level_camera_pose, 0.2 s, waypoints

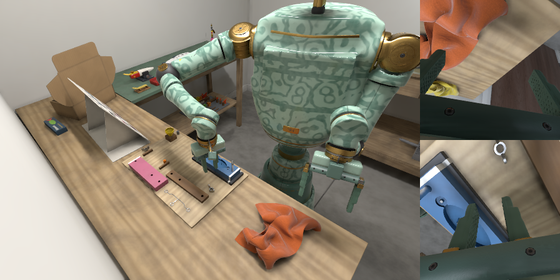R -41 611 605, 1 100 1, -91 1 -41, 32. L 276 534 387, -20 91 -37, 88 0 -48, 110. Base. Camera 677, -4 62 78, 100 7 0
R490653401501600501409501459032 L569633347480591463588500452110 B500500500

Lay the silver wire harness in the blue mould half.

R470654385500600501404500528016
